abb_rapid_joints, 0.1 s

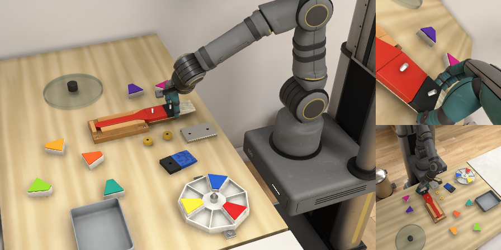R joints 1 -1 -8 123 -43 61 106, 375 -155 30, 0 0 -100, -4 -100 0, 47, tips 13 7 105, 18 67 105, 3 67 106. Torso joints 349. Base. Camera 716 878 843, -27 -73 -63, -94 35 0
MoveAbsJ [1.0,-1.2,-8.0,123.0,-43.4,61.4,105.9], vmax, fine, tool0;
g_MoveTo 47.0;
Set_thumb [12.9,7.1,104.6];
Set_index [18.1,66.7,105.4];
Set_middle [3.1,66.8,105.7];
Set_torso [348.6];
Set_base [0.0,0.0,0.0];

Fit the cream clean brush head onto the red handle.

MoveAbsJ [1.0,-1.1,-8.0,123.2,-43.4,61.2,106.0], vmax, fine, tool0;
g_MoveTo 49.2;
Set_thumb [12.9,5.7,104.6];
Set_index [18.1,68.6,105.4];
Set_middle [3.1,68.7,105.7];
Set_base [0.1,-0.1,0.0];
